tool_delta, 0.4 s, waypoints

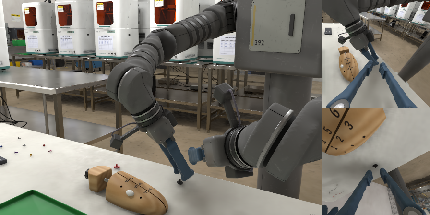R 50 323 687, 47 86 20, -38 0 92, 24. L 83 242 586, -27 43 86, 95 0 30, 21. Camera 1160, 0 24 97, 100 0 0

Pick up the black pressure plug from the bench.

R509500516500500500500 L500500500
